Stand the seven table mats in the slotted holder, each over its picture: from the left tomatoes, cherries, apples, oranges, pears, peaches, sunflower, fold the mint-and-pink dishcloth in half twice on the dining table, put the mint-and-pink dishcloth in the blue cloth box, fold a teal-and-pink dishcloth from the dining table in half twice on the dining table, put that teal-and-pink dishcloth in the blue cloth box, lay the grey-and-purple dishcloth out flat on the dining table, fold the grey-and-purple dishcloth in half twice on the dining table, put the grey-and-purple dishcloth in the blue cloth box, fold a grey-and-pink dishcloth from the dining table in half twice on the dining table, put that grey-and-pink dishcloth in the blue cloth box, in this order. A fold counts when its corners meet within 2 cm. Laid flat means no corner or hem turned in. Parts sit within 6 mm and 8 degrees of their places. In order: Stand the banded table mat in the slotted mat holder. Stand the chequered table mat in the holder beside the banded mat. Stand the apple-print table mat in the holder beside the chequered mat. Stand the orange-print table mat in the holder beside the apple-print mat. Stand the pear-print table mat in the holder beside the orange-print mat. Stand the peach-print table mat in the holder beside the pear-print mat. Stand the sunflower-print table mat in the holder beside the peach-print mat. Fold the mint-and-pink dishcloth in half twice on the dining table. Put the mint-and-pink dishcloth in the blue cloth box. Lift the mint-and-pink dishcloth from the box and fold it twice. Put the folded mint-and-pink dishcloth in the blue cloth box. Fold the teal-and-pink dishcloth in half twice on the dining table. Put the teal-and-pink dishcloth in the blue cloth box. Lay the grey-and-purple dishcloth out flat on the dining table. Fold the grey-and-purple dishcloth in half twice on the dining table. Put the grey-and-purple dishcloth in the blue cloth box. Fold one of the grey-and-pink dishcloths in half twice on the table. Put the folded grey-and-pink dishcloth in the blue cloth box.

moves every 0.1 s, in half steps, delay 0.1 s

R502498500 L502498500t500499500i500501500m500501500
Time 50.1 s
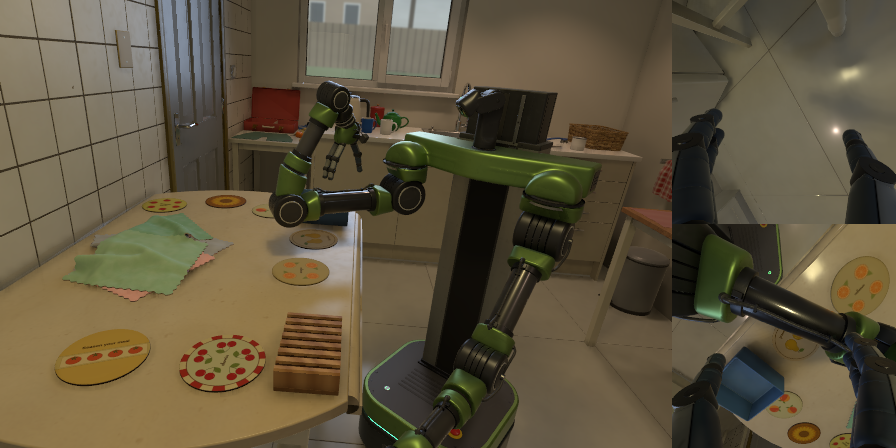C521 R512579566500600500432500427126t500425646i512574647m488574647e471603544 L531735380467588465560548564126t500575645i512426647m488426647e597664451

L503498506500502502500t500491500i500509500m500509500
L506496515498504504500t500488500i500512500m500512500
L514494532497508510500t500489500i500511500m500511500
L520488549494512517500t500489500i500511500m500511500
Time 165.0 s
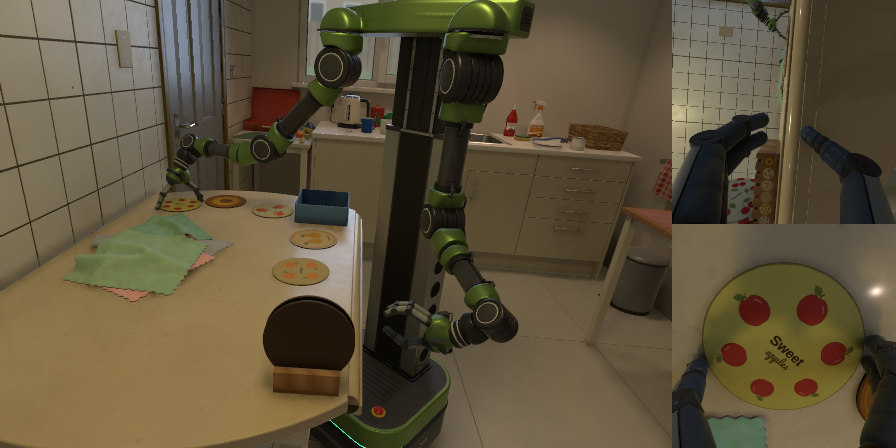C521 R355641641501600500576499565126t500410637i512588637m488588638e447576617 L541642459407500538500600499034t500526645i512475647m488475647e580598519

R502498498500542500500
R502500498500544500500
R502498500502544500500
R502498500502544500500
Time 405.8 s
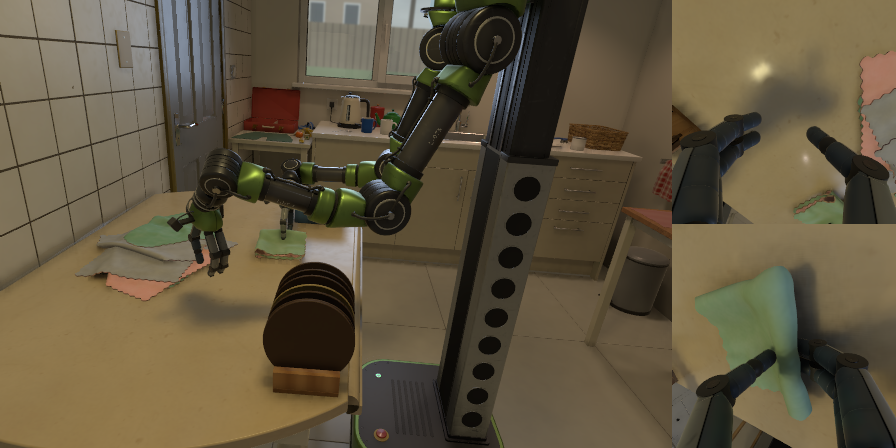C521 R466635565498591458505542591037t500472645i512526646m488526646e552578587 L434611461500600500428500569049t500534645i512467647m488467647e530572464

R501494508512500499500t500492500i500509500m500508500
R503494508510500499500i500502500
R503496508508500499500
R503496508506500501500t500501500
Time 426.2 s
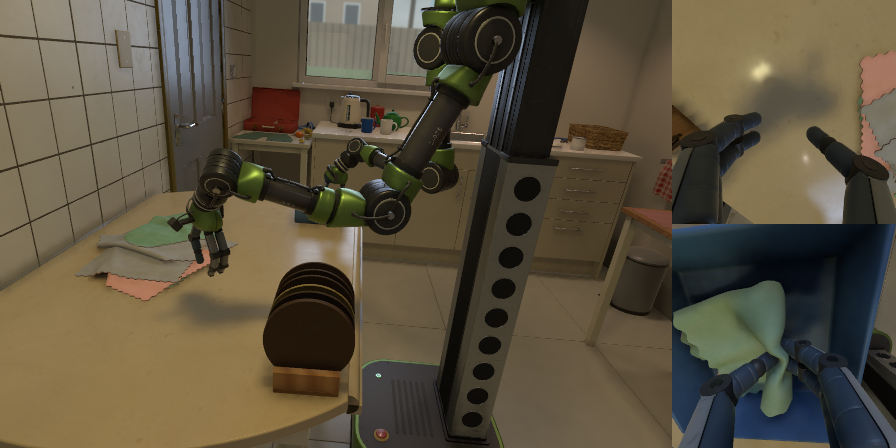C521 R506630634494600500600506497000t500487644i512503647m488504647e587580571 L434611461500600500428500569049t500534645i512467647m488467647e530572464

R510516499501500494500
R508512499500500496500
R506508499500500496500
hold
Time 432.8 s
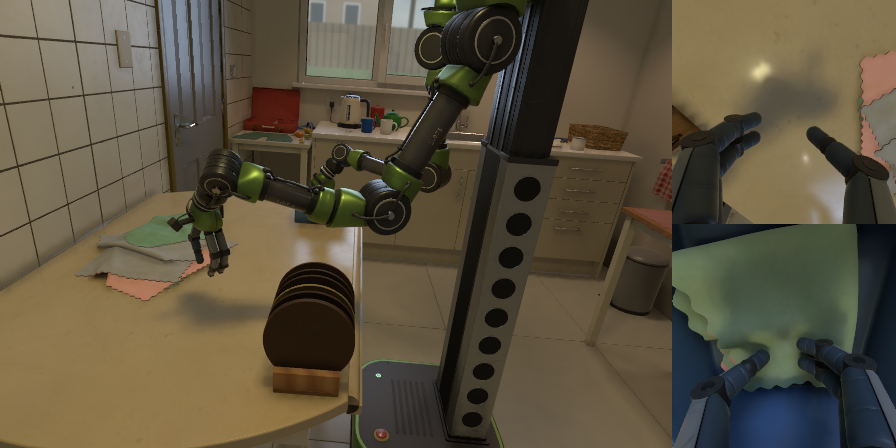C521 R496635626500600500600500503030t500476646i512522646m488522646e584581577 L434611461500600500428500569049t500534645i512467647m488467647e530572464

R513502506500504500500
R511502505500504500500t500501499
R510502503i500503500m500502500
R508502503500504500500
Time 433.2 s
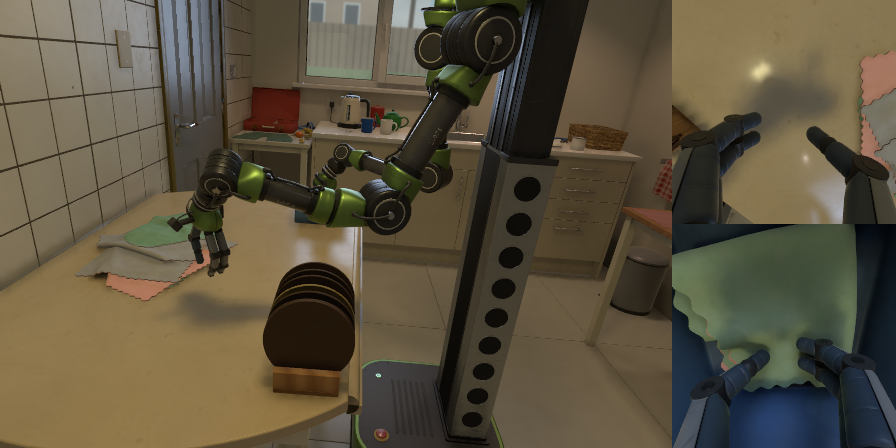C521 R497635627499600500600501501029t500476646i512522646m488522646e585581576 L434611461500600500428500569049t500534645i512467647m488467647e530572464

Ri500503501m500502501
Rm500502501
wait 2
R504498500500500498500
R504494500
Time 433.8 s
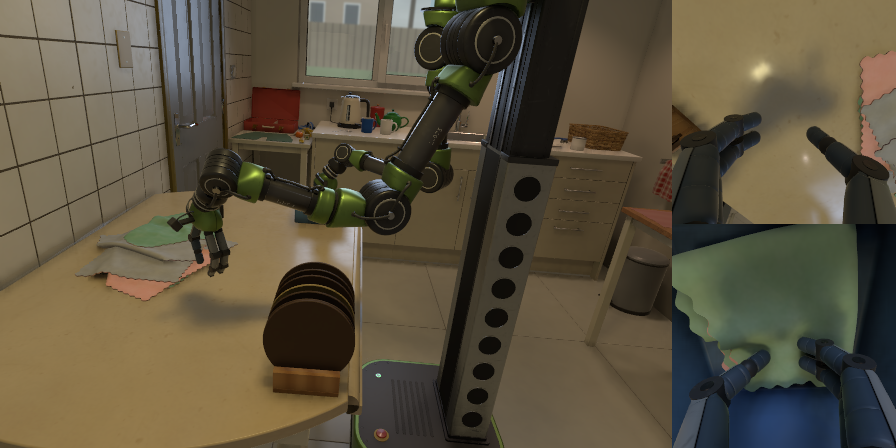C521 R497635627500600500600500500030t500476645i512523647m488523646e585581576 L434611461500600500428500569049t500534645i512467647m488467647e530572464

R502488500501500494500
R502482502501500492500t500499500i500502500
R500474504501500490500m500500501
R497472508499500490500i500499500m500499500
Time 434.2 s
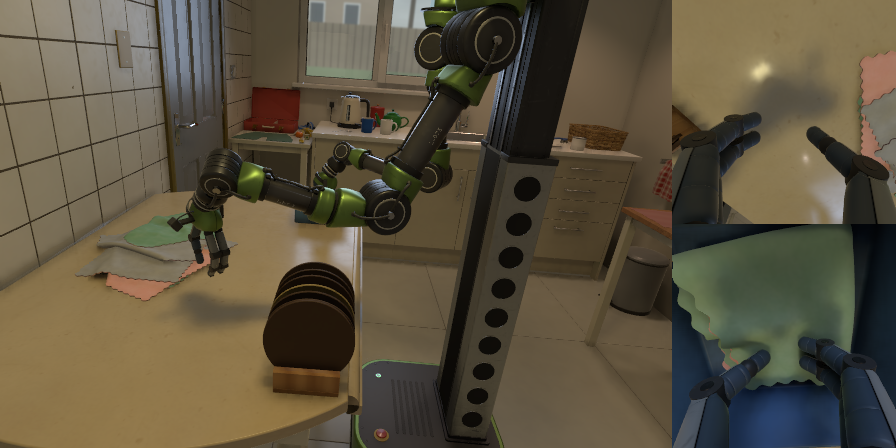C521 R498633627503600500600497500031t500476645i512524647m488524647e583581577 L434611461500600500428500569049t500534645i512467647m488467647e530572464

R492472519500500486500
R488476533500500484500
R483480544500500482500i500499499
R482482548500500482500
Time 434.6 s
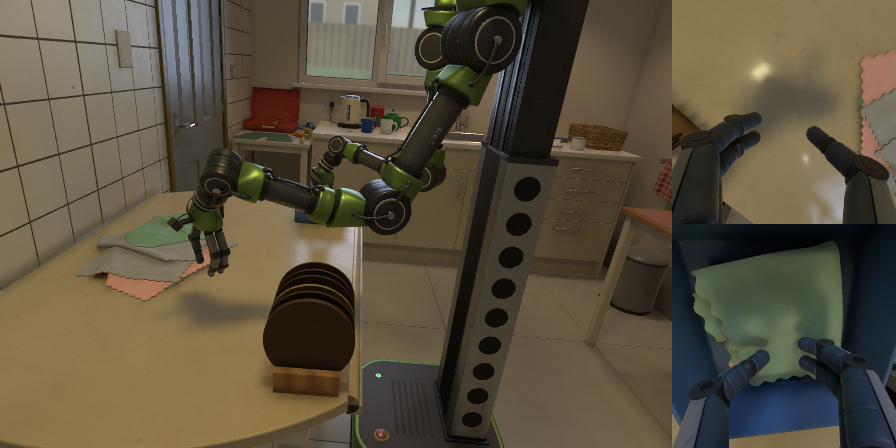C521 R496629632513599500599487500031t500475645i512523647m488523647e576581582 L434611461500600500428500569049t500534645i512467647m488467647e530572464

R482486548500500482500
R485490544500500484500
R488500533499500488500
R493508521
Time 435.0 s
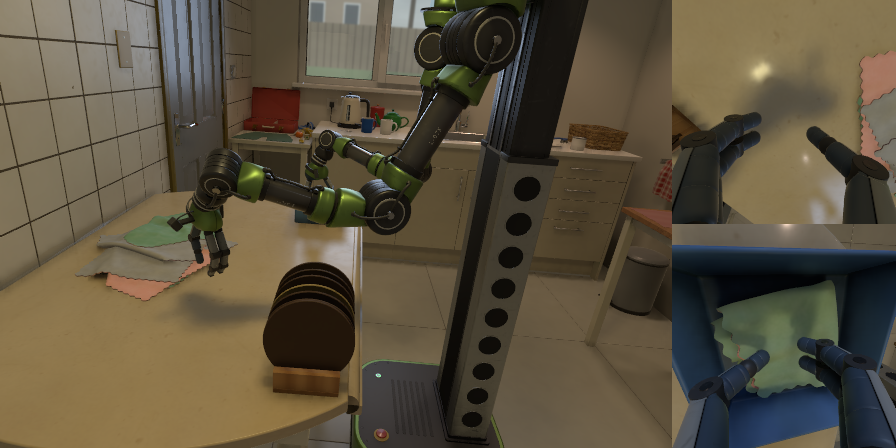C521 R493627639522598500598478500031t500475645i512523646m488523647e567580589 L434611461500600500428500569049t500534645i512467647m488467647e530572464

R499516510500500496500
R502520504
R502520502
R500520502
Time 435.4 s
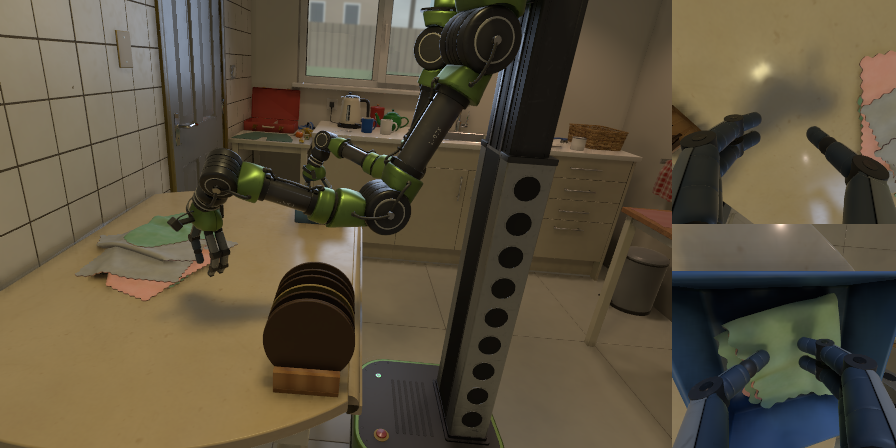C521 R493630641524597500597476500031t500475645i512523646m488523647e566580590 L434611461500600500428500569049t500534645i512467647m488467647e530572464

R500518502
R502514500
R502510500
R502508498
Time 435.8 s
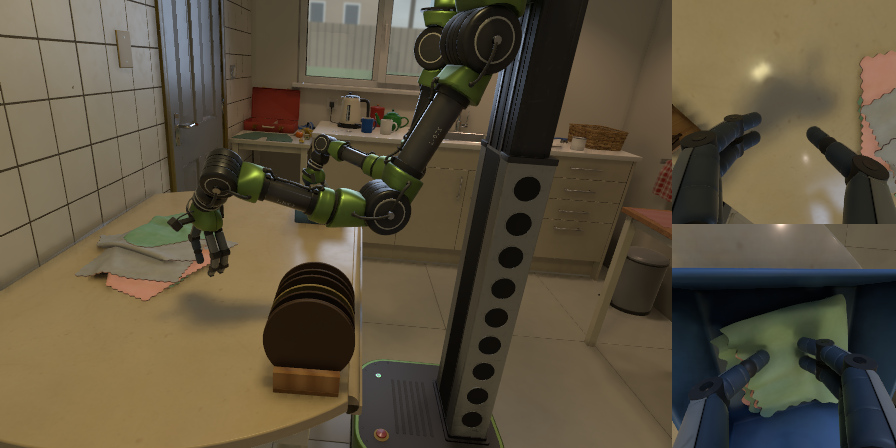C521 R493633641524597500597476500031t500475645i512523646m488523647e566580590 L434611461500600500428500569049t500534645i512467647m488467647e530572464

hold
R502504500
Rt500500501
R503502504
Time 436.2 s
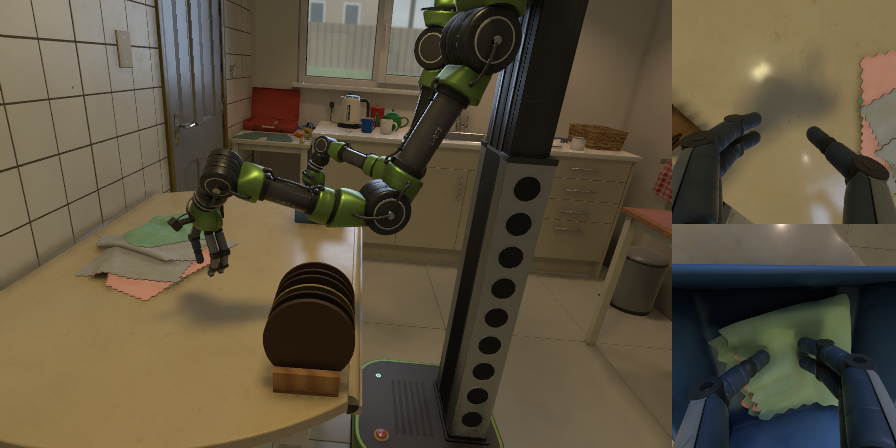C521 R493634641524597500597476500030t500476645i512523646m488523647e566580590 L434611461500600500428500569049t500534645i512467647m488467647e530572464

R503500506
R505500509
R505500509
R505500509
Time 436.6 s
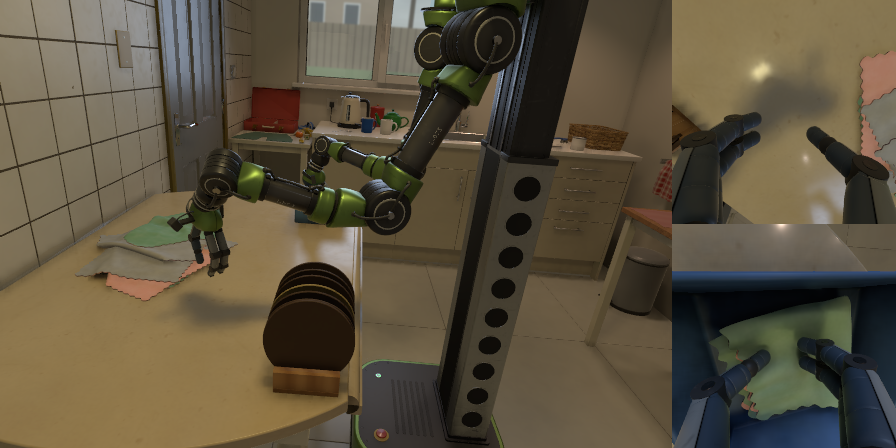C521 R493634642524597500597476500030t500476646i512523646m488523647e566580590 L434611461500600500428500569049t500534645i512467647m488467647e530572464

R505500509
R505500509
R505500509t500499500
R505500511
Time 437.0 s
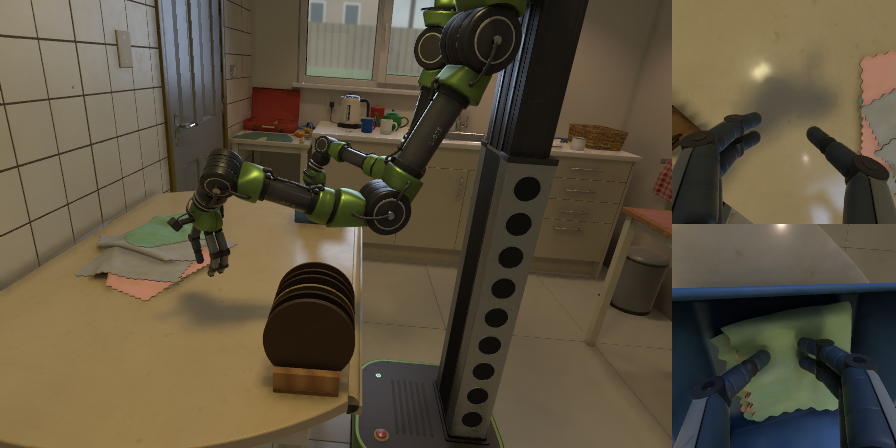C521 R493634644524597500597476500030t500476646i512523646m488523647e565580591 L434611461500600500428500569049t500534645i512467647m488467647e530572464

R505500511
R505500509
R505500507t500499500
R505500507
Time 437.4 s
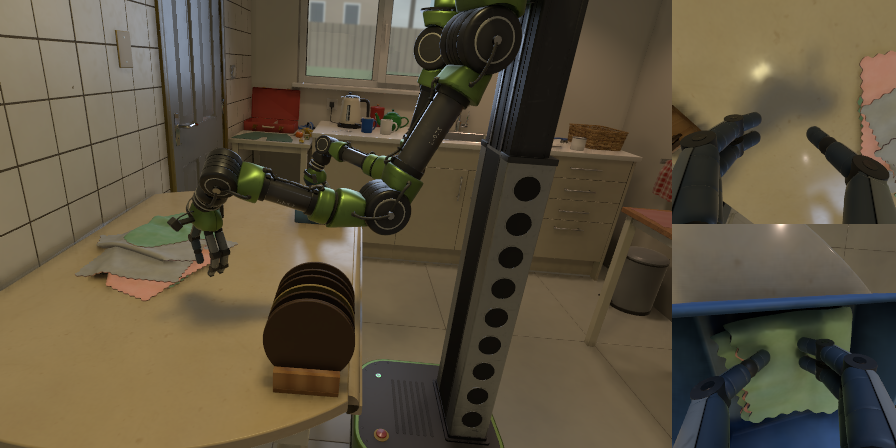C521 R494634645524597500597476500030t500476646i512523646m488523647e565580591 L434611461500600500428500569049t500534645i512467647m488467647e530572464

hold
hold
hold
hold
R502496500500500502500
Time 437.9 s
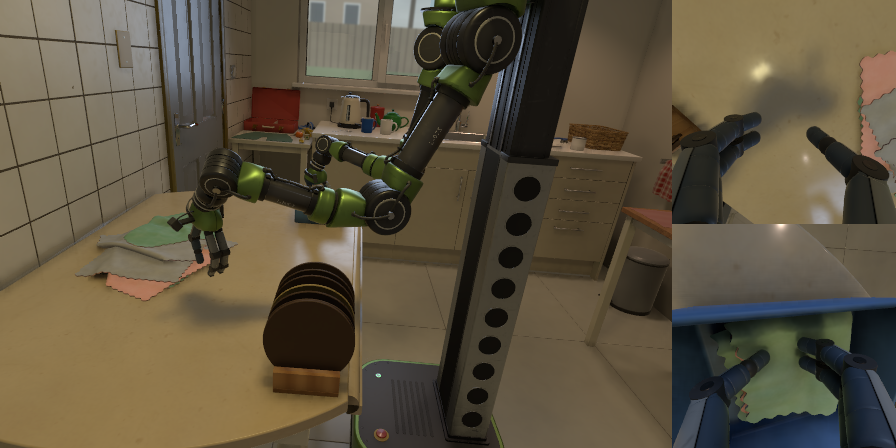C521 R494634646524597500597476500030t500476645i512523646m488523647e565580591 L434611461500600500428500569049t500534645i512467647m488467647e530572464

R502492500
R502484498500500504500
R502478498501500506500
R502472496501500508500
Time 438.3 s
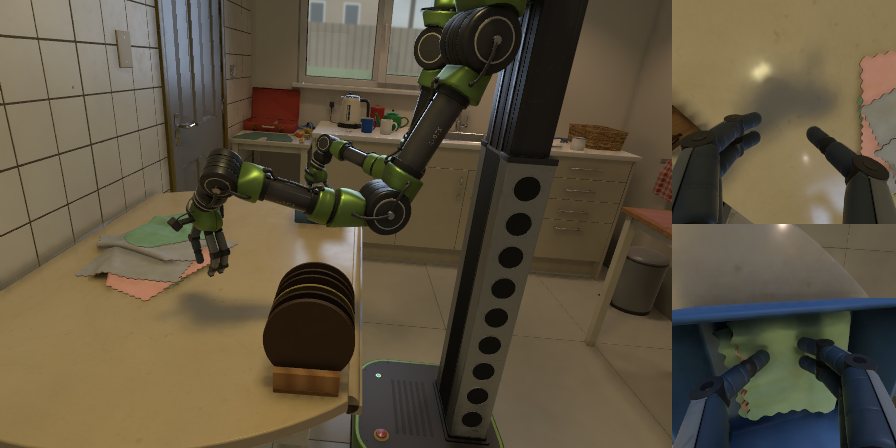C521 R494632646522598500598478500031t500475646i512523646m488523647e566580591 L434611461500600500428500569049t500534645i512467647m488467647e530572464

R503468494501498508500
R505462489499498508500
R506458481499496510500t500501500
R510454469499494510500
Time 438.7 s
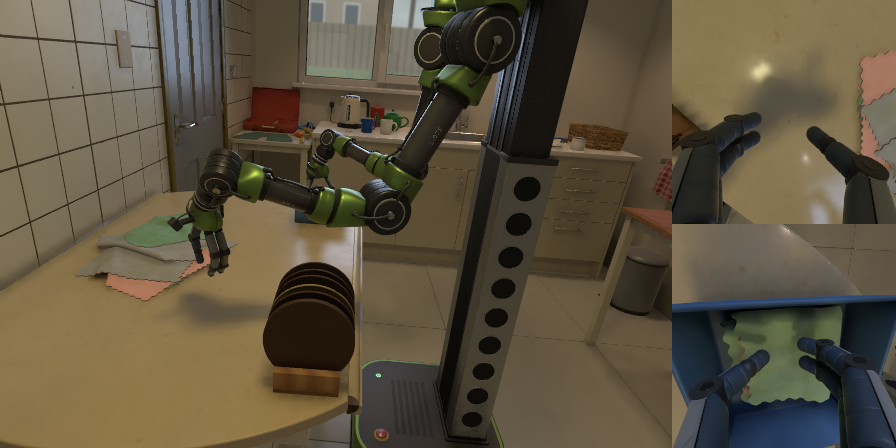C521 R495626644517599500599483501031t500476646i512523646m488523647e568580589 L434611461500600500428500569049t500534645i512467647m488467647e530572464

R511452459499492512500
R512450453499492510500
R514452453499492510500
R512452455499492510500
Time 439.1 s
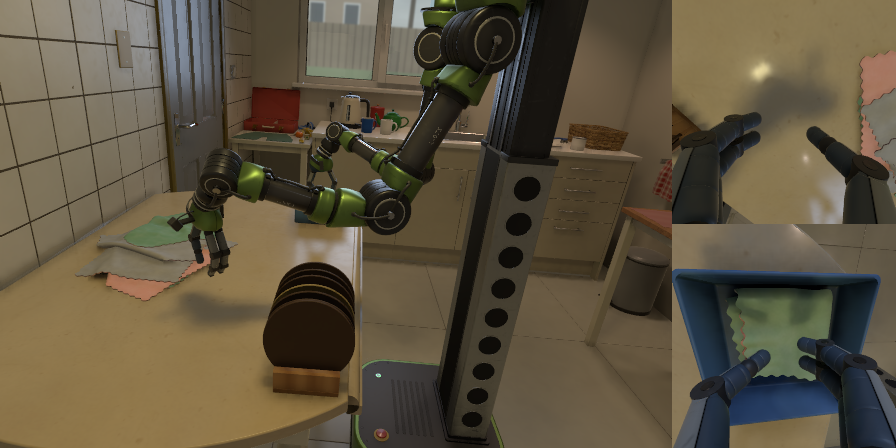C521 R496618637510599501599490506030t500476646i512523646m488523647e573581585 L434611461500600500428500569049t500534645i512467647m488467647e530572464

R513456457499492510500
R510464465499492508500
R507476475
R506486487
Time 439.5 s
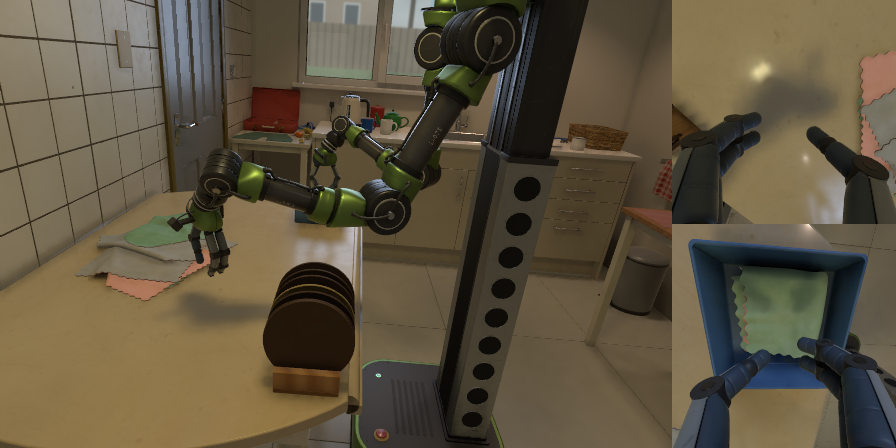C521 R498611631505600501599494510030t500476646i512523646m488523647e577581581 L434611461500600500428500569049t500534645i512467647m488467647e530572464

R503494494
hold
R502500500500500502500
hold
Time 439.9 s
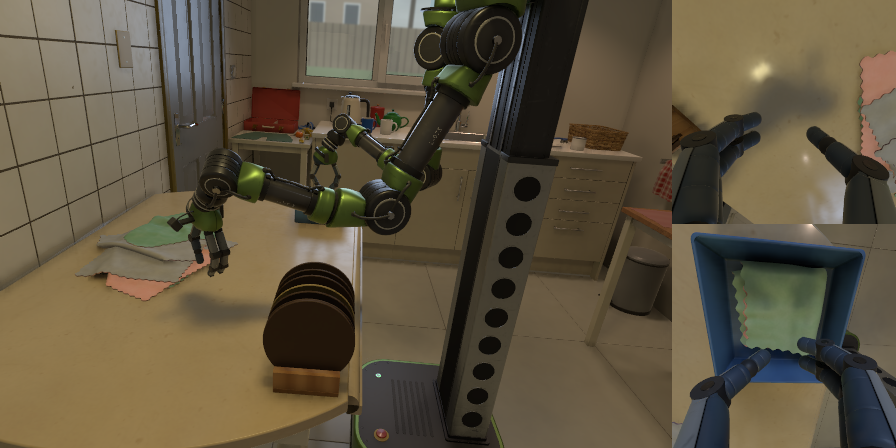C521 R498611630505600501599495511030t500476646i512523646m488523647e577581581 L434611461500600500428500569049t500534645i512467647m488467647e530572464

R502498500
R502498502500500500500
R501502506500500498500
R502510514501502494500
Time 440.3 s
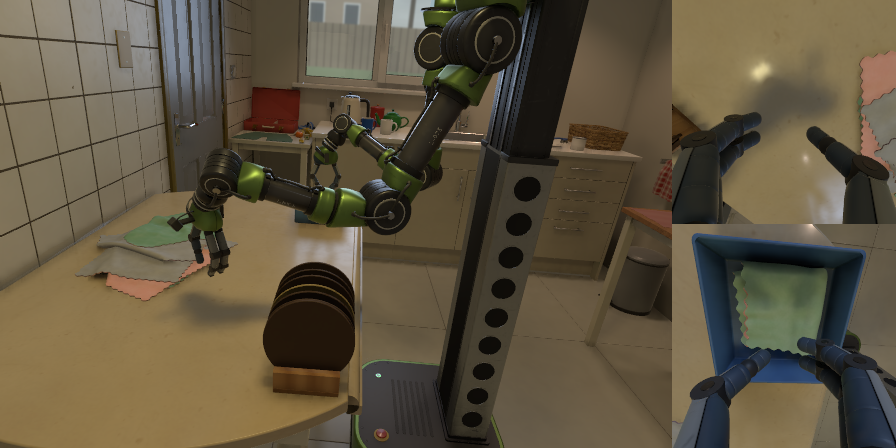C521 R498611631505600501599495510030t500476646i512523646m488523647e577581581 L434611461500600500428500569049t500534645i512467647m488467647e530572464

R501518526501504488500
R501528540500508482500
R502534549501510478500
R504536553501510476500
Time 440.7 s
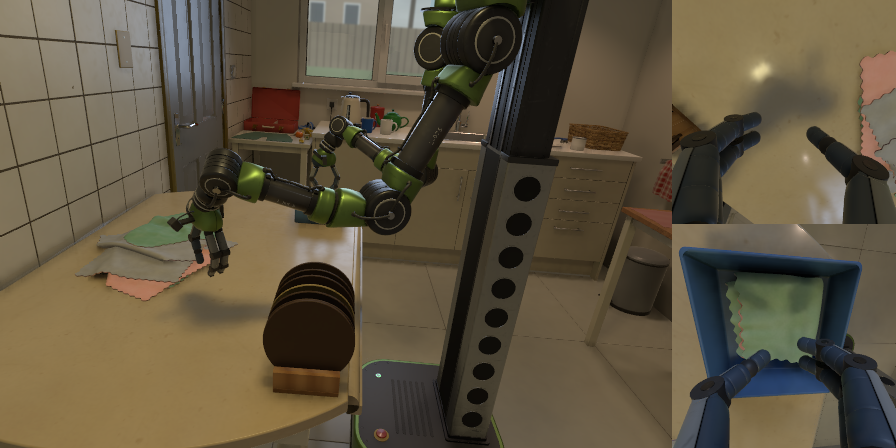C521 R498615636514599500599486507030t500476646i512523646m488523647e572581585 L434611461500600500428500569049t500534645i512467647m488467647e530572464

R503538555503510476500
R504538553503508478500
R503536543502506482500
R503532529501504488500
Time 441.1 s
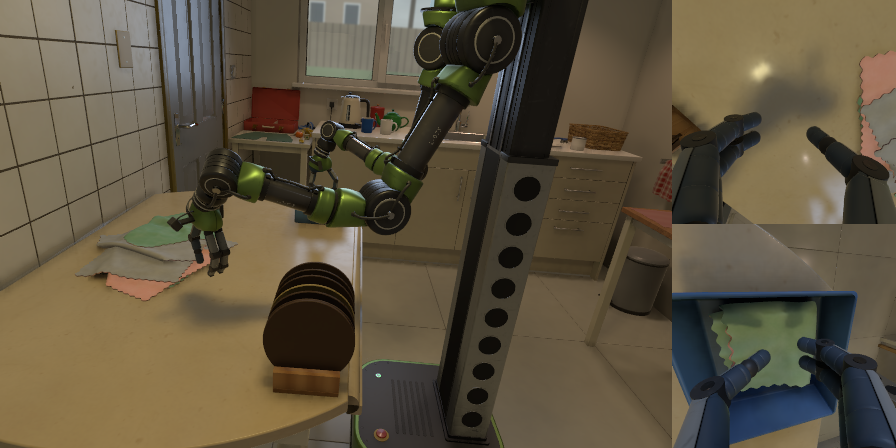C521 R499623646528596500596472501030t500476646i512523646m488523647e565580591 L434611461500600500428500569049t500534645i512467647m488467647e530572464

R502528516
R503526508500502496500
R502524504
R502522502
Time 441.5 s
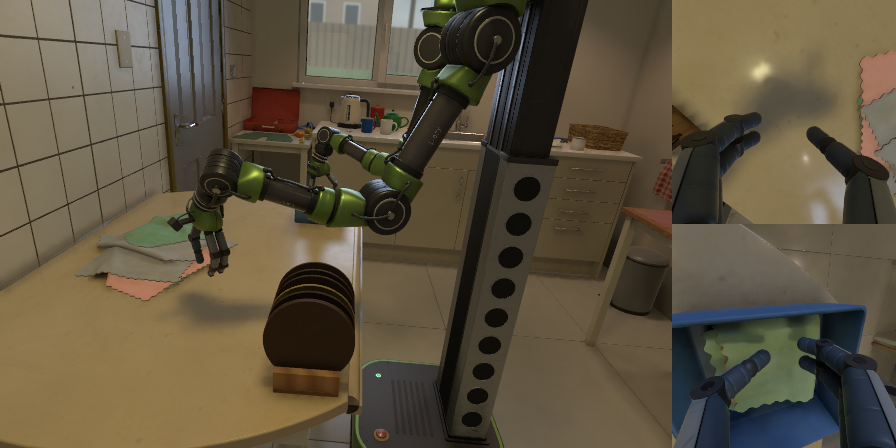C521 R499627648531595500595469500030t500476646i512523646m488523647e564580592 L434611461500600500428500569049t500534645i512467647m488467647e530572464

R500524502
R502522502
R502520500
R502514500
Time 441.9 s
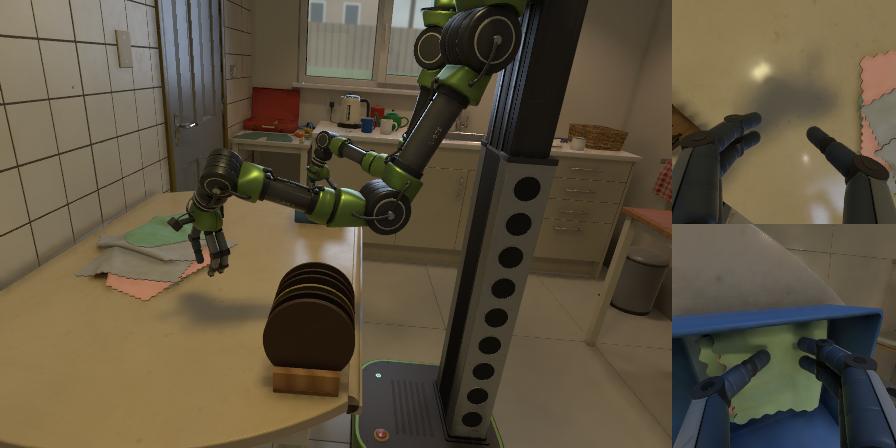C521 R499631648531595500595469500030t500476646i512523646m488523647e564580592 L434611461500600500428500569049t500534645i512467647m488467647e530572464

R502510500
R502508500
hold
R500502498
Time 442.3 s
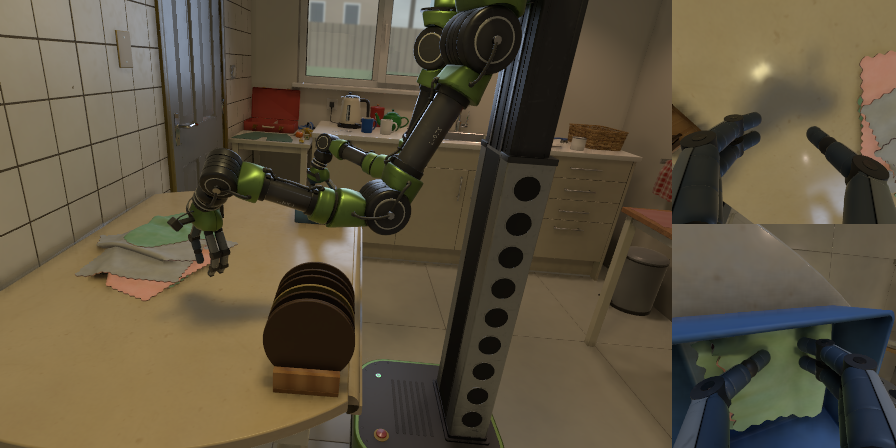C521 R499633648531595500595469500030t500476646i512523646m488523647e564580592 L434611461500600500428500569049t500534645i512467647m488467647e530572464

hold
R498500498
R497500496
R495498495
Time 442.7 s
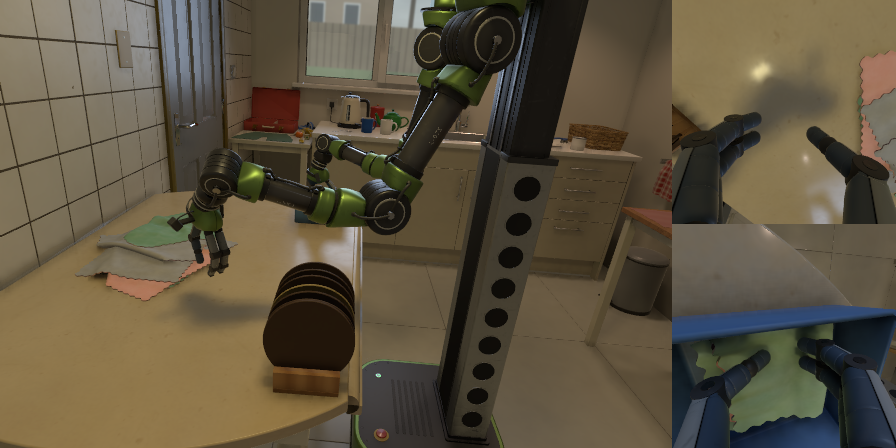C521 R498633648531595500595469500030t500477645i512523646m488523647e564580592 L434611461500600500428500569049t500534645i512467647m488467647e530572464

R493498495t500499500
R493498495
R493500495
R493500493
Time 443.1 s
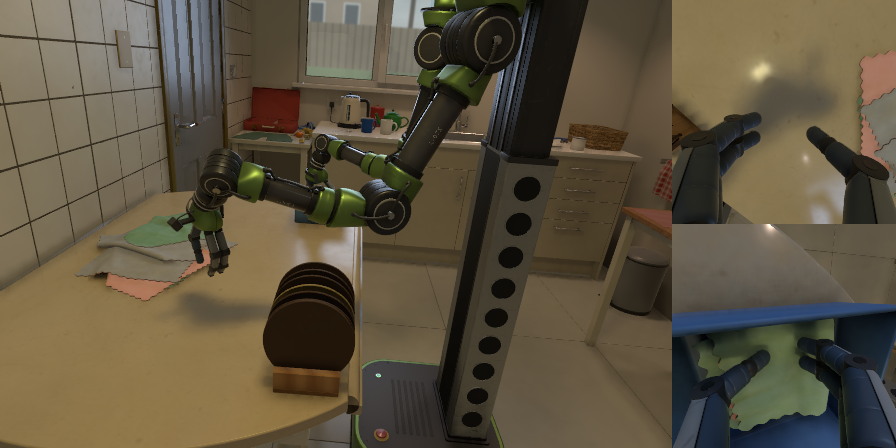C521 R497633647531595500595469500030t500476645i512523646m488523647e563579593 L434611461500600500428500569049t500534645i512467647m488467647e530572464

R495498493
R495498493
R495498495
hold
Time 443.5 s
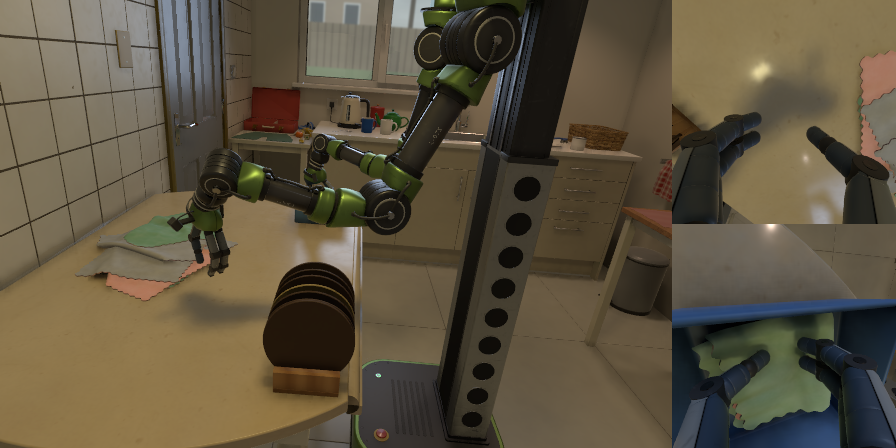C521 R496633646531595500595469500030t500476645i512523646m488523647e563579593 L434611461500600500428500569049t500534645i512467647m488467647e530572464

R498496498
R500494498
R502488498
R502482498
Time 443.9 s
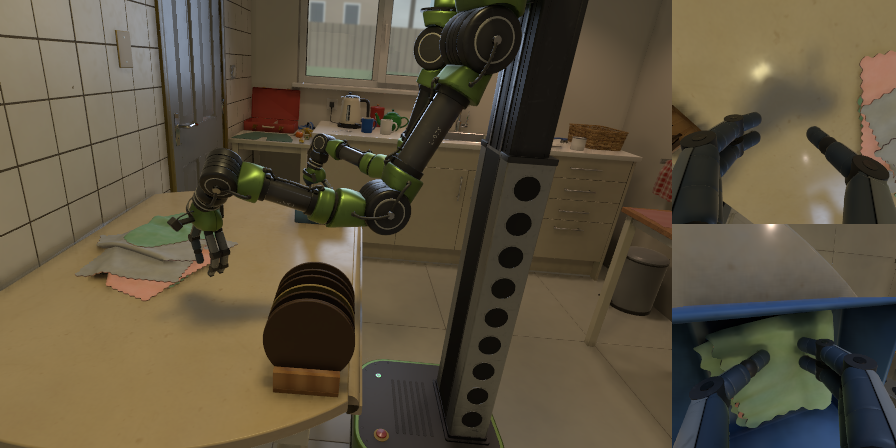C521 R495632646531595500595469500030t500476645i512523646m488523647e563579593 L434611461500600500428500569049t500534645i512467647m488467647e530572464

R502478498
R500476496
R500474486500498502500
R499474474500498504500
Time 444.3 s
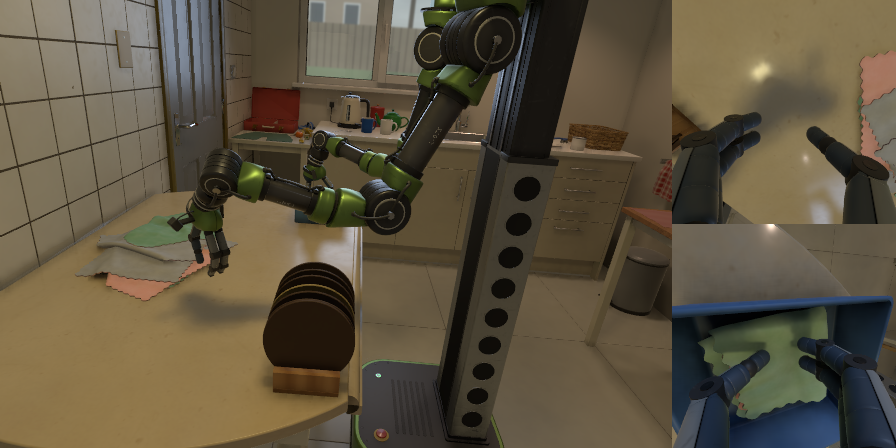C521 R495628645531595500595469500030t500476645i512523646m488523647e563579593 L434611461500600500428500569049t500534645i512467647m488467647e530572464

R500478464501498506500
R501480458501498508500
R499484458499496508500
R499484460499496508500
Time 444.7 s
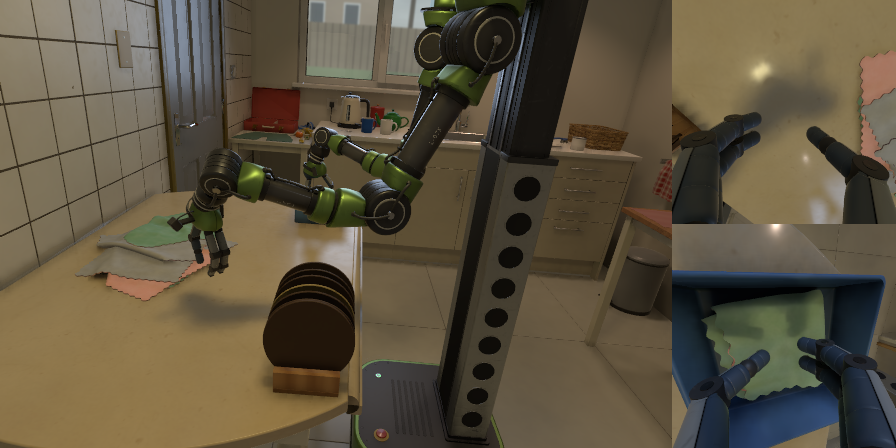C521 R495625639527596501596473502030t500476645i512523646m488523647e566580589 L434611461500600500428500569049t500534645i512467647m488467647e530572464

R500488468
R501492476500498504500
R500496486
R501498494
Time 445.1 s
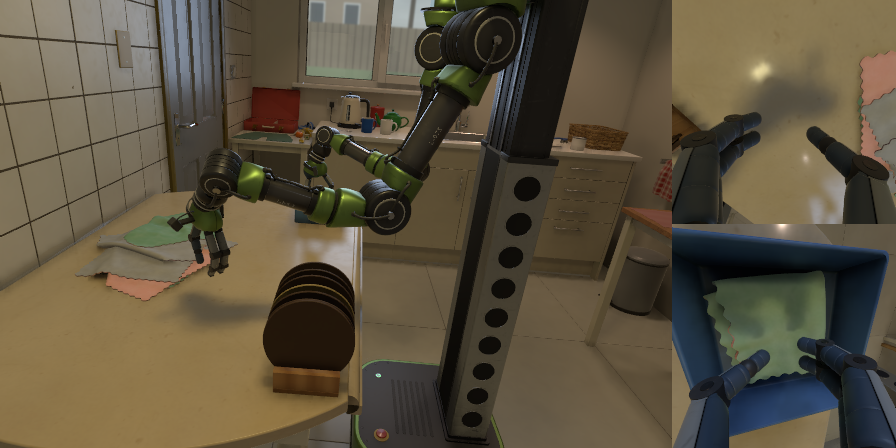C521 R494623634524597501597476503030t500476645i512523646m488523647e569581587 L434611461500600500428500569049t500534645i512467647m488467647e530572464

hold
hold
R505500505
R511500511500502498500
R517504522500502496500
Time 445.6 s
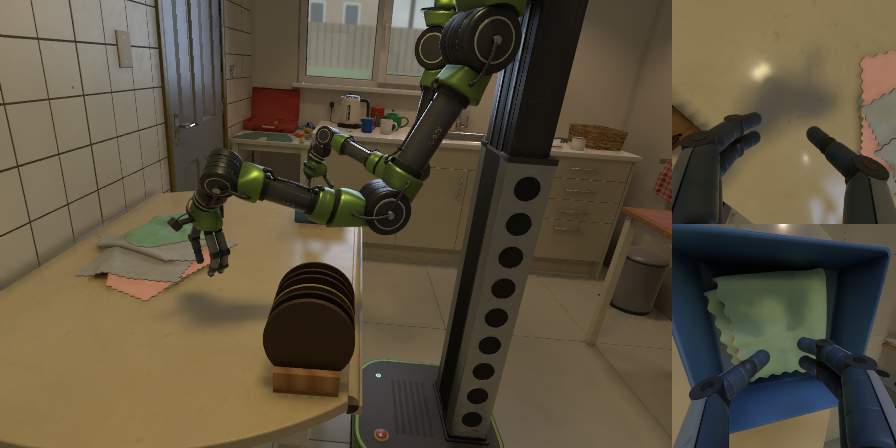C521 R495623634524597501597476503030t500476645i512523646m488523647e569581587 L434611461500600500428500569049t500534645i512467647m488467647e530572464

R524506533501502494500
R529508540501502494500
R531508542501504494500
R529510542501504494500
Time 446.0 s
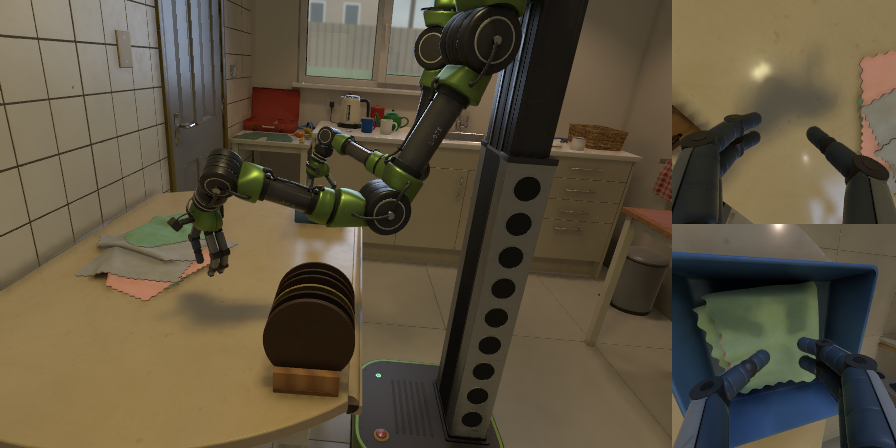C521 R499625640528596501596472502030t500476645i512523646m488523647e568580588 L434611461500600500428500569049t500534645i512467647m488467647e530572464

R528512538501504494500
R521516529
R514520518
R509522509500500498500
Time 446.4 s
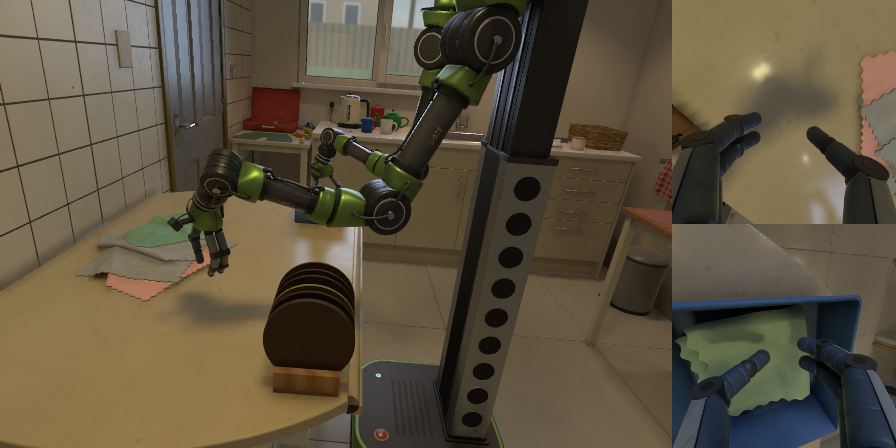C521 R502627646530595500595470500030t500476645i512523646m488523647e567580590 L434611461500600500428500569049t500534645i512467647m488467647e530572464

R505520505
R504518502
R502512502
R502510500
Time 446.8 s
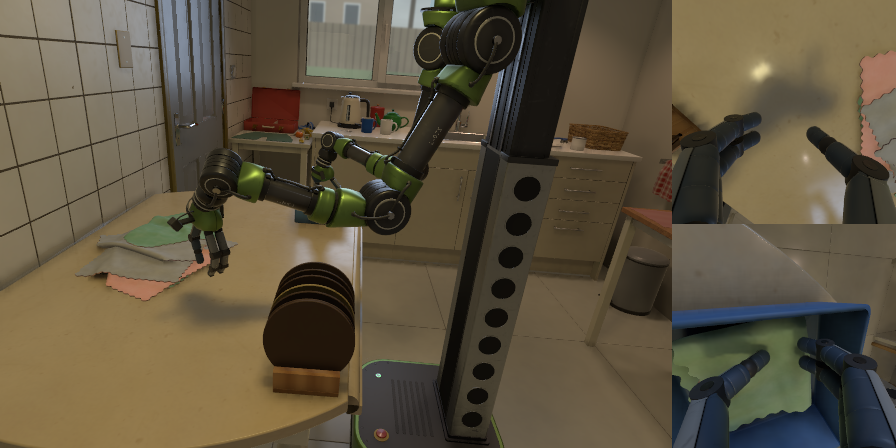C521 R503631647531595500595469500030t500476645i512523646m488523647e567580590 L434611461500600500428500569049t500534645i512467647m488467647e530572464

R502508500
hold
hold
R500500498
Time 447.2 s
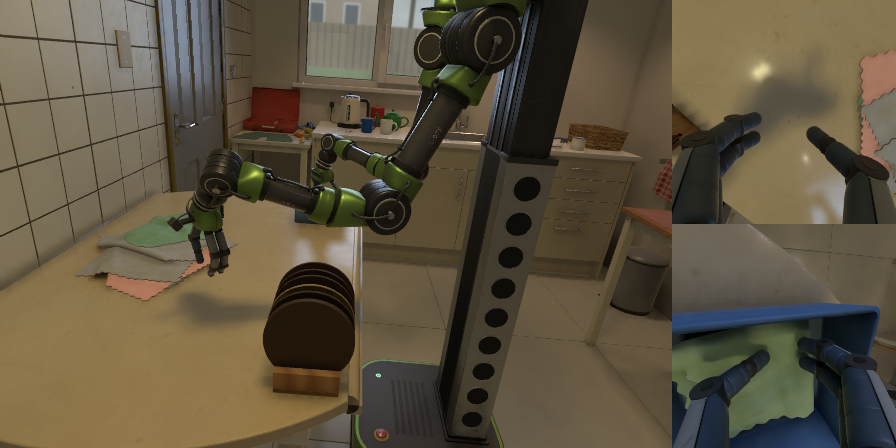C521 R503632647531595500595469500030t500476645i512523646m488523647e567580590 L434611461500600500428500569049t500534645i512467647m488467647e530572464

R498500498
R494500497
R492500499
R490498499
R490498497
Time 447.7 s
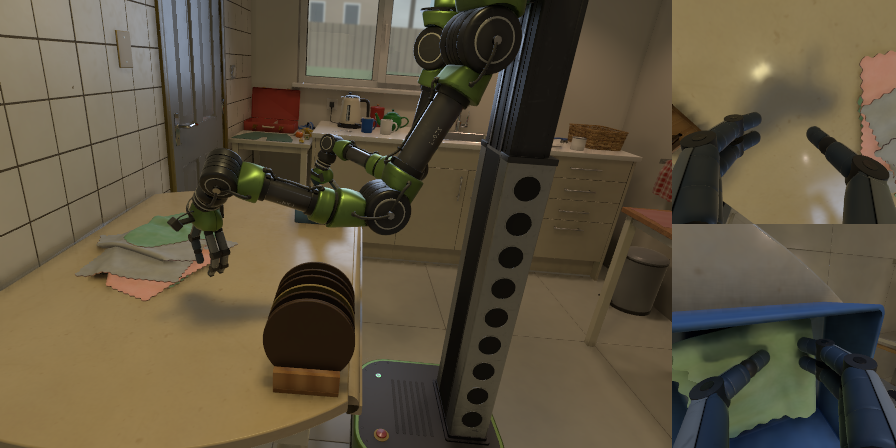C521 R502632647531595500595469500030t500476645i512523646m488523647e567580590 L434611461500600500428500569049t500534645i512467647m488467647e530572464

R490498497
R490498497
R490498497
R490498497
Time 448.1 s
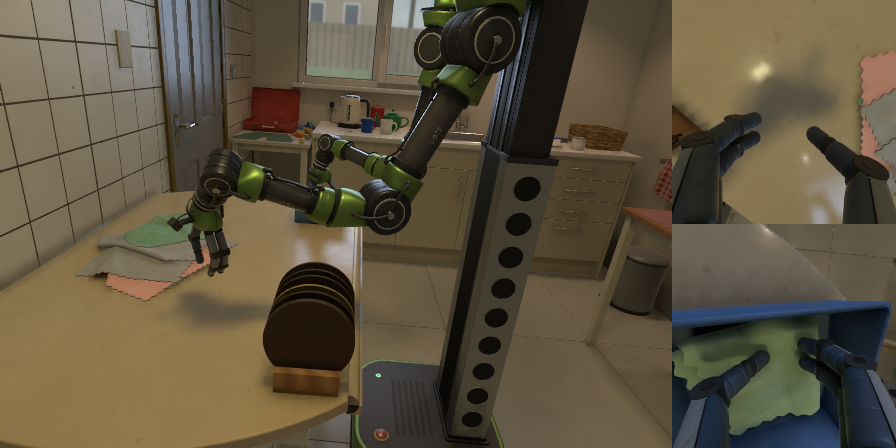C521 R500632646531595500595469500030t500476645i512523646m488523647e566580591 L434611461500600500428500569049t500534645i512467647m488467647e530572464

R490500497
R490500499
R492500499
R494498499
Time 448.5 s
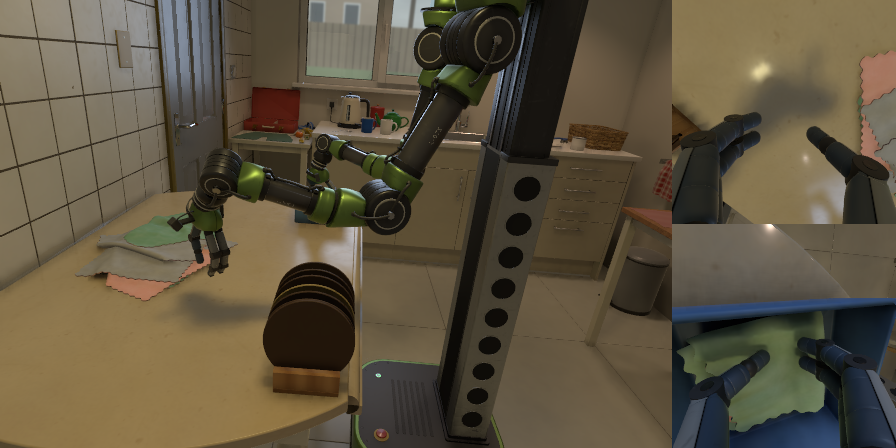C521 R498632646531595500595469500030t500476645i512523646m488523647e565580591 L434611461500600500428500569049t500534645i512467647m488467647e530572464

hold
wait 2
R502500498
hold
R500502498
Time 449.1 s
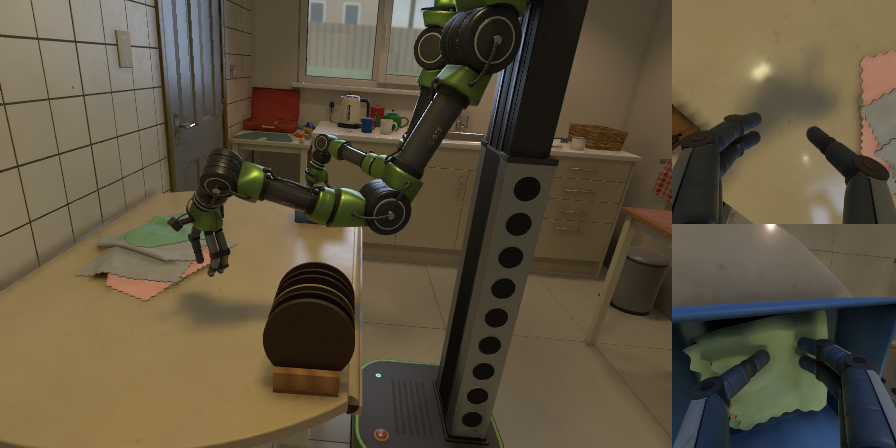C521 R497632646531595500595469500030t500476645i512523646m488523647e564580592 L434611461500600500428500569049t500534645i512467647m488467647e530572464

R500502500
R496502500
R494500499
R492500497
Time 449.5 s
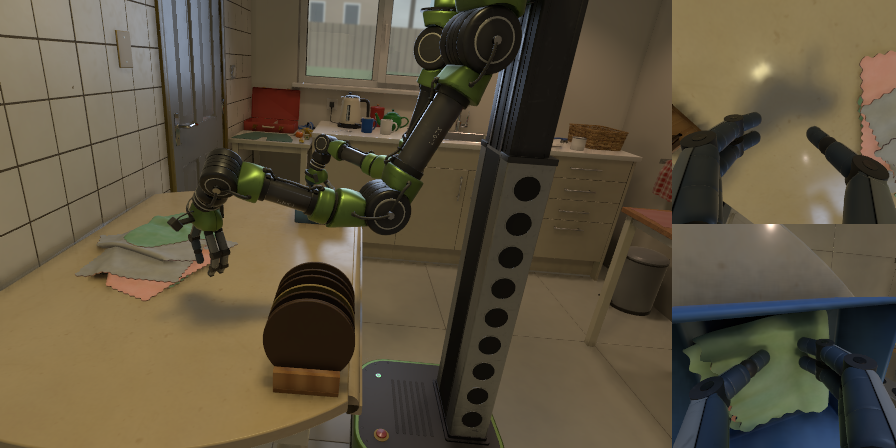C521 R497633646531595500595469500030t500476645i512523646m488523647e564580592 L434611461500600500428500569049t500534645i512467647m488467647e530572464

R492498497
R492498497
R492498497
R492500497
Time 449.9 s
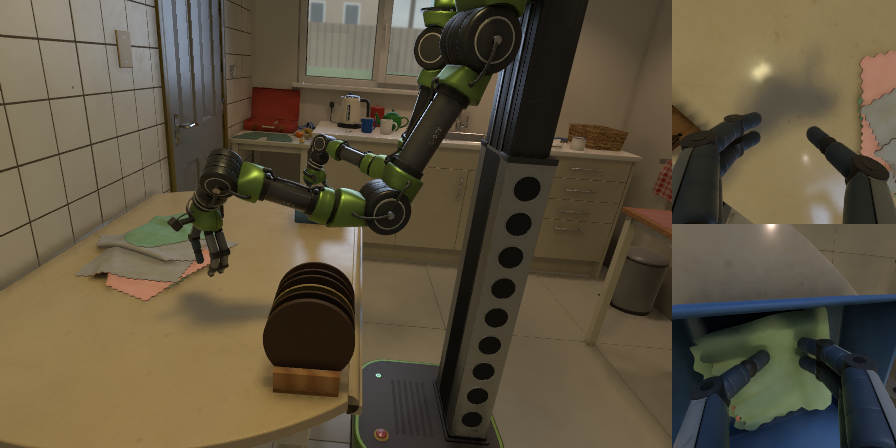C521 R495633645531595500595469500030t500476645i512523646m488523647e563579592 L434611461500600500428500569049t500534645i512467647m488467647e530572464

R492500499
R494500499
R494498499
hold
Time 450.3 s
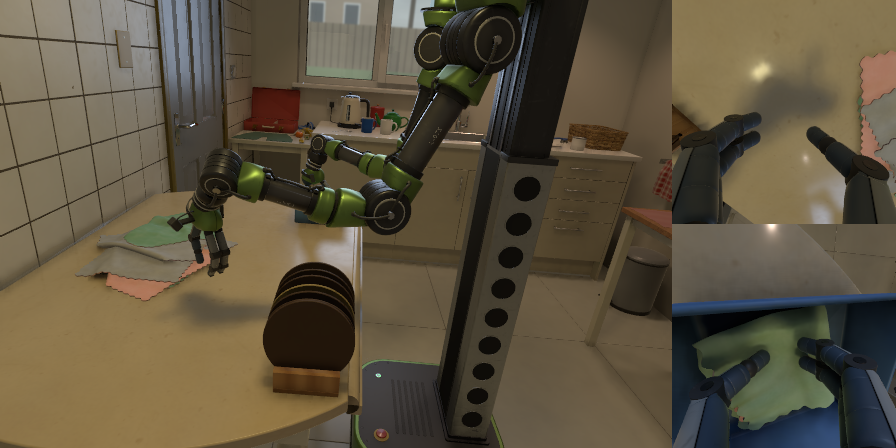C521 R494633645531595500595469500030t500476645i512523646m488523647e562579593 L434611461500600500428500569049t500534645i512467647m488467647e530572464

hold
hold
R504500498
hold
R508502501
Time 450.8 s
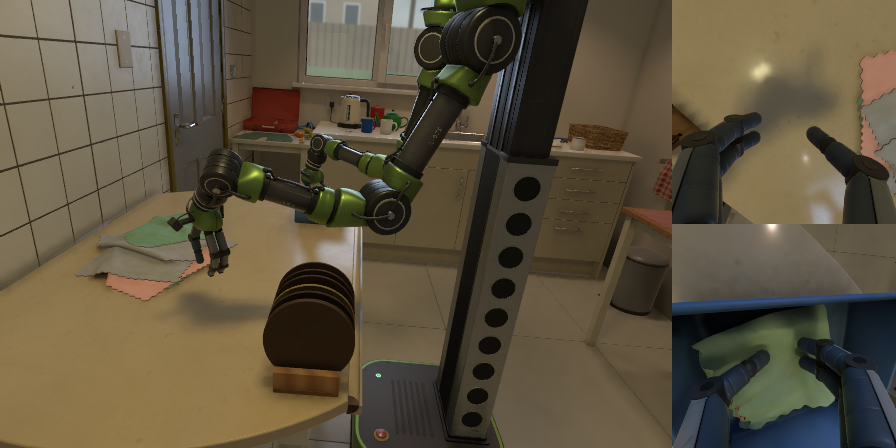C521 R493633645531595500595469500030t500476645i512523646m488523647e562579593 L434611461500600500428500569049t500534645i512467647m488467647e530572464

R510502503
R511500505
R513500506
R513500506
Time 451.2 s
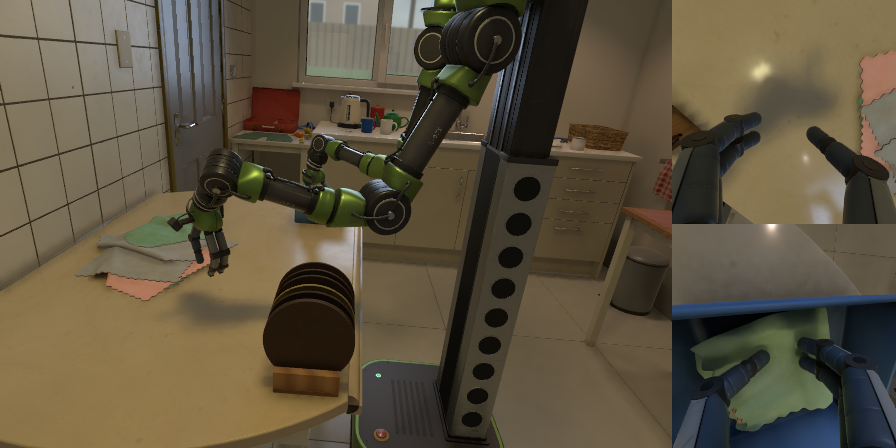C521 R495633646531595500595469500030t500476645i512523646m488523647e563579593 L434611461500600500428500569049t500534645i512467647m488467647e530572464

R516500504
R514500504
R516500504
R513498506
